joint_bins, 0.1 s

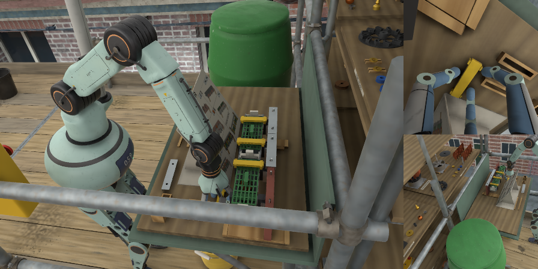R joints 18 44 105 6 25 159, 466 -157 35, 3 0 -100, -100 4 -3, 47, tips 0 -32 147, 28 16 146, -27 15 147. Torso joints 310. Base. Camera 620 -771 879, -21 73 -65, 98 18 -11

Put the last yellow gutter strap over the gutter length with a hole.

128 128 128 128 128 128 83 128 129 128 127 127 128 129 128 128 128 128 128 128
